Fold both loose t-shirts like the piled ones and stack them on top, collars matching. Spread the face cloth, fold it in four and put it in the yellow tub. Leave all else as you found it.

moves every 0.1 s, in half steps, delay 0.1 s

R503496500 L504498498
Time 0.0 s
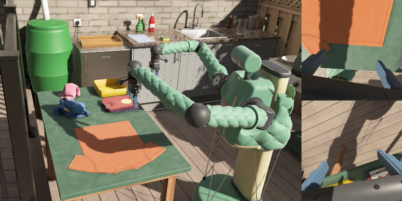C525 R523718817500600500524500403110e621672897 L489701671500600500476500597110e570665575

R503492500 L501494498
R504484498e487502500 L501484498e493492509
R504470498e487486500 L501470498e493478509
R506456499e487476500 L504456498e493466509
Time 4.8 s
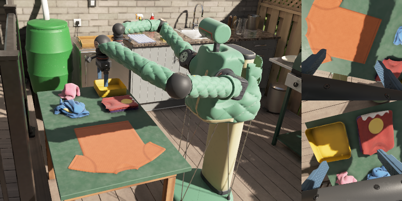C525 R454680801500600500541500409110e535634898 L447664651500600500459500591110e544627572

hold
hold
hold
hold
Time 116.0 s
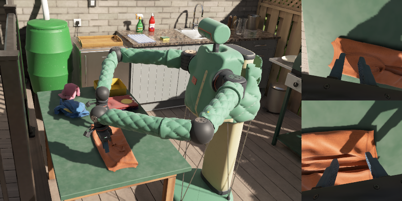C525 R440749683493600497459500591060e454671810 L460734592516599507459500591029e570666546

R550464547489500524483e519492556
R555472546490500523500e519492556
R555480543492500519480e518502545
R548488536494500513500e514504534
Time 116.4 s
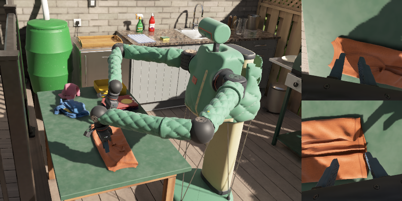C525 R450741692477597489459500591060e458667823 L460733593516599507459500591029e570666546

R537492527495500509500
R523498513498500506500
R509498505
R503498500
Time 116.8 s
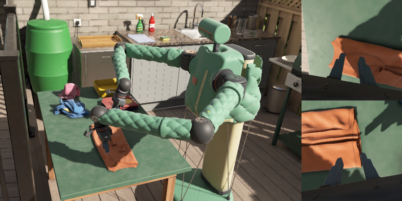C525 R457740698469594486459500591040e461667830 L460733593516599507459500591029e570666546

hold
L502496504
R504498501 L493496522501500498500
L482496545502500497500
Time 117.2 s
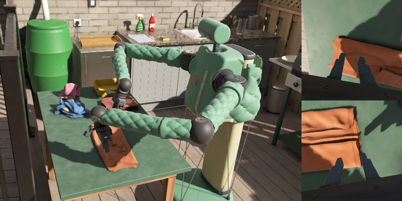C525 R457740698469594486459500591040e461668830 L460733593516599507459500591029e570666546

R506500499 L471496569502500494500
R506502499 L466494585503500492503
R506502499 L464494594503500492500
R506502499500500500497 L465496592503500492500e423510559
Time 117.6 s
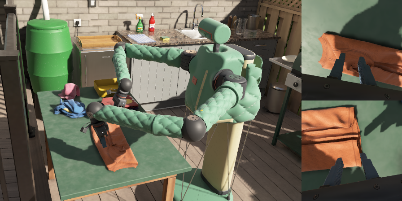C525 R458741698469594486459500591040e461668829 L454733605519598509459500591029e560667552

R508502499 L468496592503500492500e423508562
R508502499 L470496589504500495500e430506559
R508504499 L472498590504500495500
R505500497 L472494593505500494500
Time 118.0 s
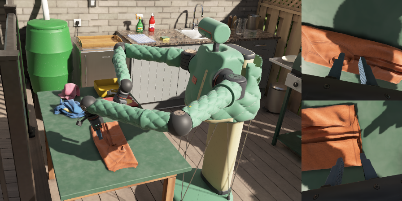C525 R459742698469594486459500591037e460668829 L446733624525596511459500591032e547668562

R507502498 L476498595502500494500
R507504498 L479500598502500497500
R507502498 L479502603501500498500
R507502498500500500497 L477504607501500498500
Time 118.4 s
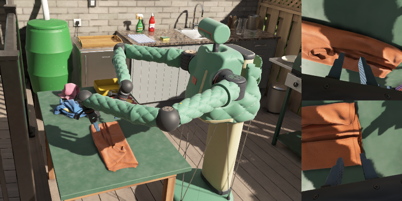C525 R460743698469594486459500591037e460669828 L440733644528595513459500591032e535669574

R507502498500500500497 L477510609501500498500
R505504497 L477516609e438520588
R505504497 L480520599501500498500e446520585
R505504497 L481524592e454526581
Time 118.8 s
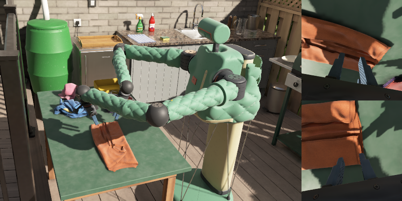C525 R460744698469594486459500591034e460670828 L435736666530595513459500591032e524672588

R507506498 L486528576501500498500e459528575
R507512498 L490534558
R507524498 L494544536
R505534497 L497554523
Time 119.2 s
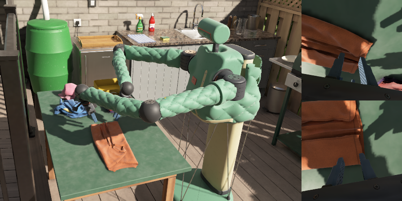C525 R461746697469594486459500591034e460671827 L431742682531594514459501591032e516675600

R504538498e498518493 L502556514
R503530500 L502544507
R503514500 L503524500
hold
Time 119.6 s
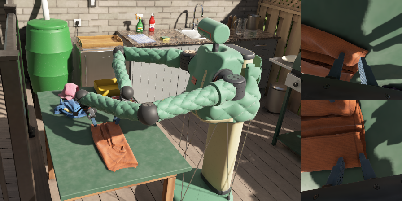C525 R461753697469594486459500591034e460674826 L430753686531594514459500591032e515681604

hold
hold
R503498500
hold
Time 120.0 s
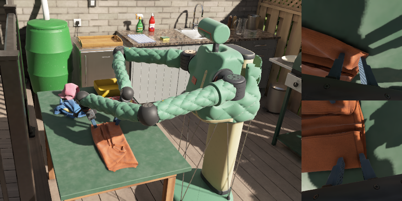C525 R461754697469594486459500591034e460675826 L430754686531594514459500591032e515682604

R504498498 L504496498
R505498497 L504494498
hold
L502496497
hold
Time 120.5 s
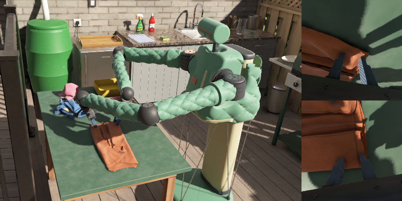C525 R462754697469594486459500591034e459675825 L430754686531594514459500591032e515682604

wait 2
R501500498 L503498500
R501502498 L503502500
R503504500 L503504500
R503504500 L503504500
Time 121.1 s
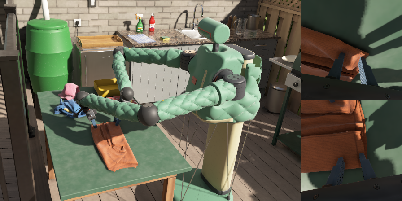C525 R461755697469594486459500591034e459675825 L430754685531594514459500591032e515682604

R503504500 L503502500
R503504500 L503502500
L503502500
L503502500
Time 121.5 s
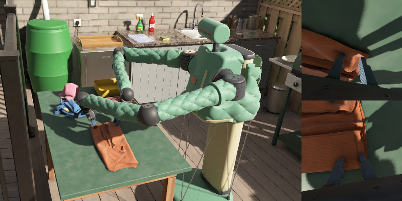C525 R462756697469594486459500591034e460676825 L430756686531594514459500591032e515683604

L503502500
hold
R501504498 L503502500
R502504497500500500494 L504502498500500500496
hold
R504504495500500500490 L504504495500500500490
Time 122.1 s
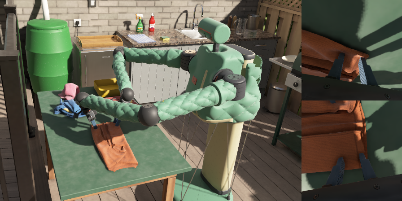C525 R462756697469594486459500591032e459676825 L430756685531594514459500591032e515683604

R505502494 L505502494
R505502494500500500492 L506502492500500500494
R505504494 L506504492
R505502494500500500494 L506502492500500500494
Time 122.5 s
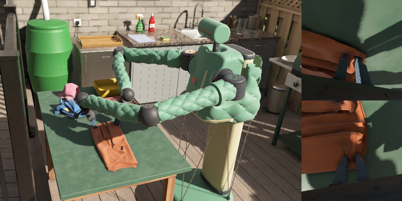C525 R462756696469594486459500591017e459676824 L431756685531594514459500591017e515683604

R503502492 L506502492
R503502492500500500496 L505504494500500500496
R505502494 L505502494
R505504494 L507502495
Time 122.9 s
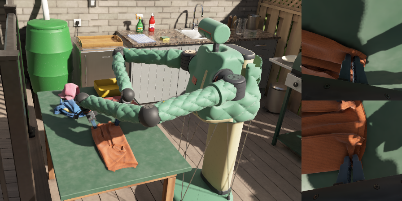C525 R462756695469594486459500591006e459676823 L431756684531594514459500591006e516683603

R506504492 L506504492500500500495
R505502491
L507502495
L505502497
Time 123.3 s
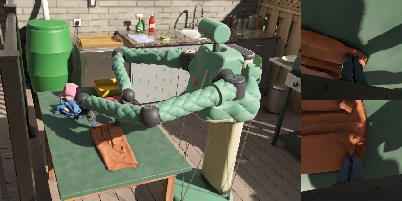C525 R463756694469594486459500591006e458677822 L431756683531594514459500591003e516683602

hold
hold
L504504498
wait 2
R502486497 L504486498502500501500
R504468495502500501500 L505466494
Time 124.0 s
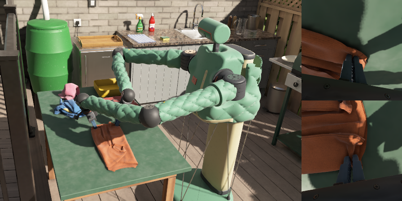C525 R463756694469594486459500591006e458677822 L432756683531594514459500591003e516683601

R505448491506500502495 L506444489504500501500
R508434486506498502500e490468474 L508432486506500502500
R512430479506498502500e487466464 L512428479508500503500
R512432472508500503500e484468456 L514432473508500503500
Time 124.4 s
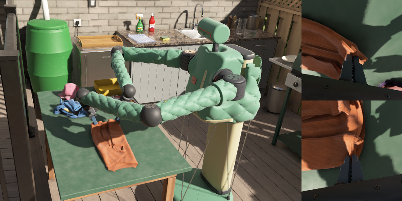C525 R464745692468594489458496591003e457672819 L432745680530594517459496591003e518679597

R514436466508500503500 L513434464508500503500
R514440460508500503500 L515440461506500502500
R516446457506500502500 L518444455506500502500
R520448452506500502500e484470434 L518446451506500502500
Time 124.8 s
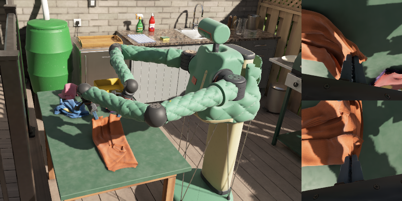C525 R466733685466594494459491591003e454665810 L435733673528594522459491591003e523674589

R523452449506500505500 L519452446506500502500
R522458446506500505500 L521458445506500502500
R523462442508500503500 L523460439506500502500
R523466439506500502500 L524466440506500502500
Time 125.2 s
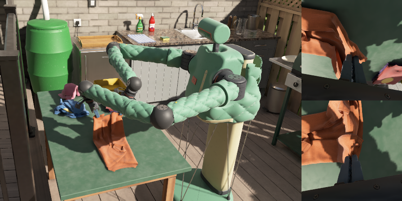C525 R470724674463593497459486590003e451659795 L439724662526593526459486590003e530671579

R525472436506500502500 L524470437506500502500
R526478439506500502500e496488415 L524476437506500502500e534500463
R527482437505500504500e499488415 L524482435506500502500e536502465
R525486436505500504500e500492413 L525488433506500502500e533506465
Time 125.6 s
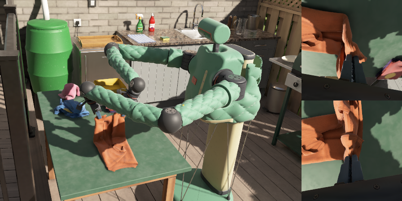C525 R475719661462593501459482589003e450655779 L443718649524592529460482590003e538669570

R525490436506500502500 L525492433506500502500
R527492434506500502500 L525492430506500502500
R525496436505500504500 L524494435506500502500
R525498436505500504500 L525498436506500502500
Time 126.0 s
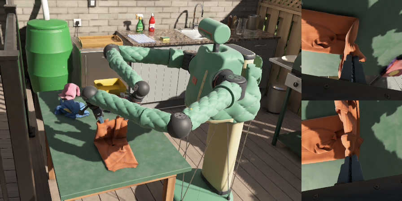C525 R480718648460592505460478589003e451653761 L448717635523592533460478589003e548670561

R525504436506500502500 L525504436506500502500
R526510439506500502500 L524510437506500502500
R524518440505500504500 L522516436505500504500e534514476
R523520442505500504500e520510424 L523522439505500504500
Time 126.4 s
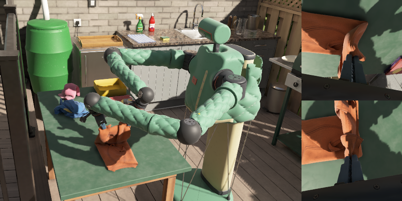C525 R485720634459591509460473588003e454653744 L453719621521590537460473588003e558672553

R522524443506500502500e524498422 L522526441506500502500
R522526443506500502500e529478418 L521530445506500502500
R521534448505500504500e530490420 L519536446506500502500
R521540451505498504500e530510424 L519540446506500505500
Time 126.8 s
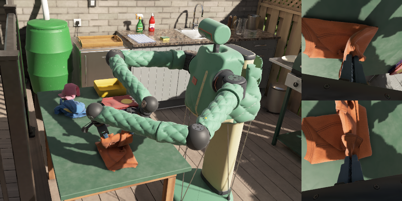C525 R490726622457589513461468586003e459651728 L458725609519589541461469587003e567675548

R518546458506498502500 L518548455508500503500
R514548463506500502500 L514550463508500503500
R512554472508500503500 L511556470506500502500
R511558476506500505500 L510558475505500504500
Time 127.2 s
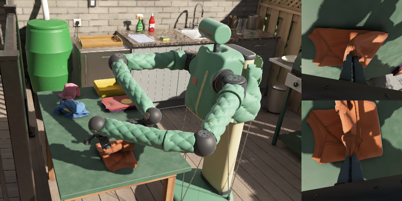C525 R493736613455588517461464585003e464654715 L461736599517587546462463585003e574680545

R511556480506500505500 L509558479505500504500
R508552486505500504500 L508552486505500504500
R506542492504500501500 L506544492506500502500
R502530497 L502530497
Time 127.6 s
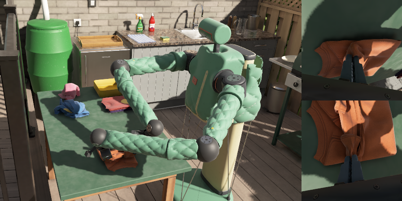C525 R495748609453586521462459583003e468660706 L463748595516586549463459583003e578687544

R500514500502500501500 L500514500502500501500
L500504503
hold
hold
hold
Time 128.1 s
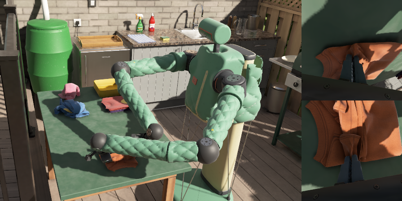C525 R495751608452585522463458583003e469663704 L463751594515585550463458583003e579690544

hold
R502498504 L501496506
R501498506
L501496506
R499496504
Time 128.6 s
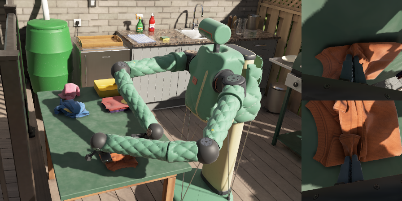C525 R495751608452585522463458583003e469663705 L463751595515585550463458583003e579690544

hold
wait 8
R500496503500500500515 L503494500500500500515
R500494503 L502492497
hold
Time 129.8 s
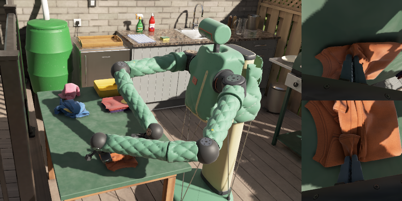C525 R495751609453585522463458583006e469663705 L463751595515585550463458583005e579689544

hold
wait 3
R502494497500500500512 L504494498500500500512
R503494492 L507492495
R505494494
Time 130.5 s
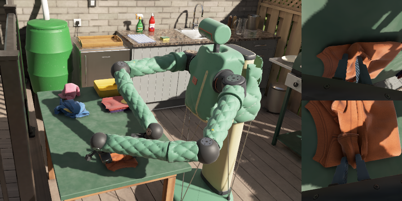C525 R495750608453585522463458583024e469663705 L463750594515585550463458583024e579689544

L503496500
hold
hold
hold
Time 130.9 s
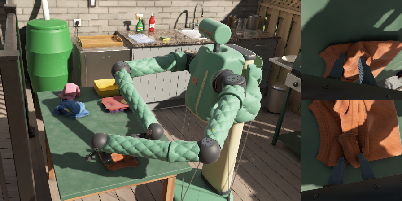C525 R495750607453585522463458582030e470663704 L463750593515585550463458583030e580689544

hold
R504494482496500499493 L515492484497500498493
R507490462490500500490 L526488470493500492490
R508474461481500498500 L526472467486500489500e494474498
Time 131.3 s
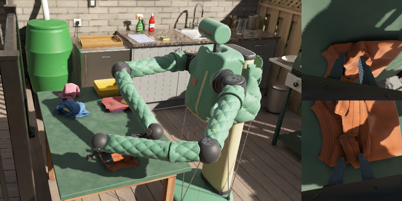C525 R495750605453586521462459583021e470663703 L465750591516585549462459583021e580689543

R507460475475498496500 L518460481477502487500
R501452493472500490500 L507450495473502486500
R498454506473500489500 L500454510473500486500
R487468536477500490500 L487468536477500490500
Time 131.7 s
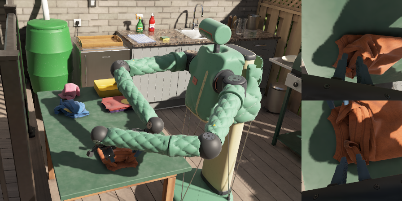C525 R496742600457590506461476589020e468661707 L468742587525590536460476588020e579681542

R478482559482500494500 L475480557482500494500
R469492575485500493500 L469490575487500494500
R470498576489500494500 L469496575488500496500
R475510567492500497500 L475510567492500497500e435506540
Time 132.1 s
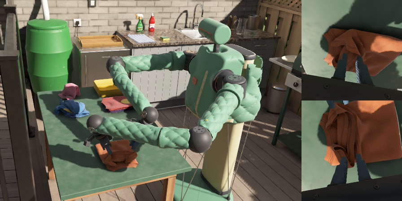C525 R491739611462592494460489591020e460661723 L463739599529592525459489590020e569677547

R482522552 L479522552
R487528536e492514527 L487526536
R491522524e495514516 L491524524e482518516
R496512515 L496512515e479516517
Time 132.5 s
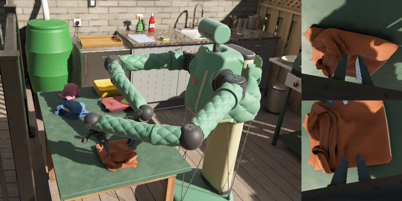C525 R487744621463592492459492591020e455664736 L459744608531592523458491591020e561678552

hold
hold
hold
R505506494500500500497 L505508494500500500497
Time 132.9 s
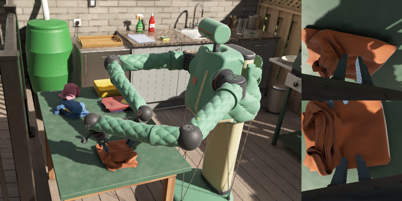C525 R487745622463592492460491591020e455664737 L458745609531592523459491591020e560679553

R509516482500500500496 L510518485500502500496
R515522471 L515522471
R519516464 L517518465
R522510459 L522512459
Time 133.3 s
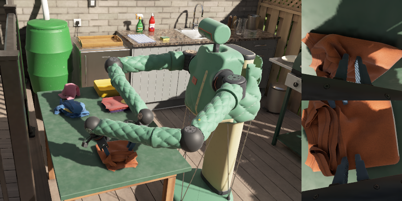C525 R489749618463593492460491591016e456666733 L460749605531592523459491591016e562681552

R520504455 L523504455
R522502453 L522502453
R523504452 L522504453
R523506455 L523504455
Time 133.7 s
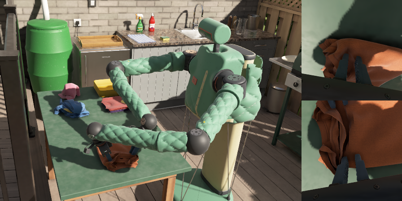C525 R493751608463592493460491591016e460669724 L464751595531592523459491591016e568681548

R523504455 L522502453
R523502452500498500497 L523502452e517500491
R523500452500498500492 L523500452
R523498452499500502504 L523496452
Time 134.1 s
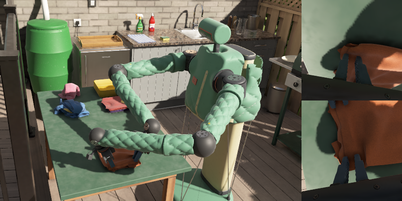C525 R498752598463593493459491591007e464671714 L469752585531592523459491591016e574681545

R520494455499500502509e528504448 L522494453
R519482459 L519484459
R519470464502500501500 L519470464502500501500
R512458479503500502500 L512456479503500502500e502486497
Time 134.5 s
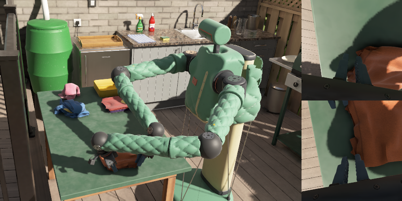C525 R502750588462592493459491591016e469671705 L473751575531592523459491591016e580681542

R507454495504500501500 L504454495504500501500
R496456512504500501500 L496456515504500501500
R491464524 L491462524504500501500
R488470528503500502500 L489470527
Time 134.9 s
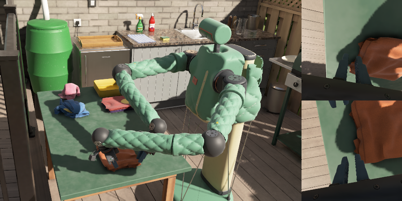C525 R502742587461592496459487590016e471666702 L474742575530592526459487591016e582677541

R490478525 L490478525502500501500
R496486515 L496486518
hold
R503496502
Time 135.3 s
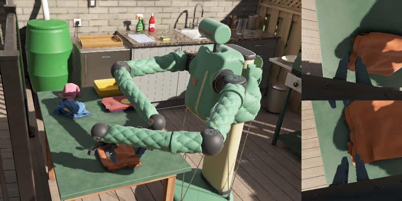C525 R500739591461592496459486590016e469663705 L472739578529592527460486590016e581676541

hold
R499498504500500500522 L499500504500500500521
R493508509500500497500 L496508515497500500500
R484522513497500495540 L494522521494500501540
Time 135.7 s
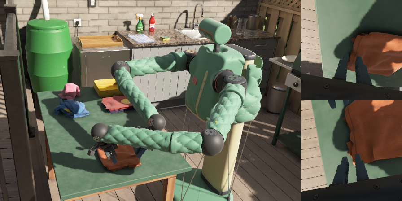C525 R500739591461592497459486590016e469662705 L472739579529592527460486590028e581676541

R483538515495502493536 L494536523493500502525
R487546510495502493500 L494546518493498502500
R496550505 L497548510
R499544502 L502546504
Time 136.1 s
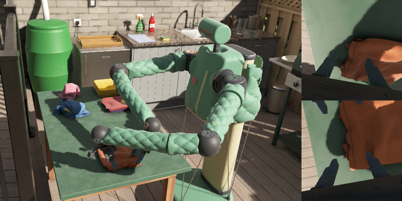C525 R497748593465593494460490591062e467668709 L470748582528593523459490591062e578679543

R503536502 L504536501499500502500
R502526504 L503526502e485512509
R500512503 L500512503
hold
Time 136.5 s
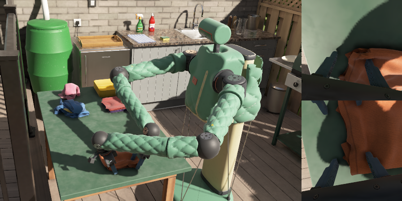C525 R497755593465593495459490591062e467673709 L471755582527593523459490591062e578682543

hold
hold
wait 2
R502500501 L502498501
R502504501500498500494 L502500501498500499494
